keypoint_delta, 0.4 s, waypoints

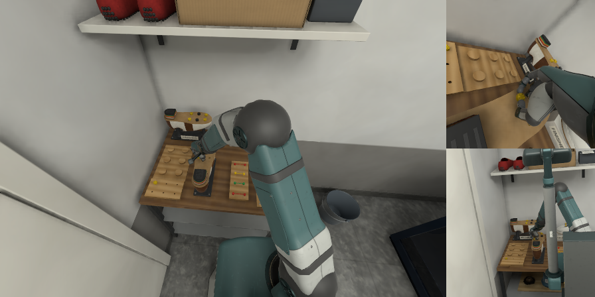R -120 686 515, 0 100 0, -51 0 86, 4, tips 10 34 107, 23 60 109, 6 45 82. Base. Head 5 50. Camera 813, 0 77 64, 100 0 0

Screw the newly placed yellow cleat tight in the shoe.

R502501502497501504502501496t507499498i497498497m500500499 B500500500 E500500
